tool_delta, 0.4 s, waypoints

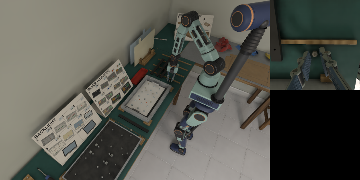R 344 1207 1163, 0 100 0, 96 0 -29, 24. Base. Camera 1226, 0 76 65, 100 0 0

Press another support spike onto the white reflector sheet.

R500500506 B500500500
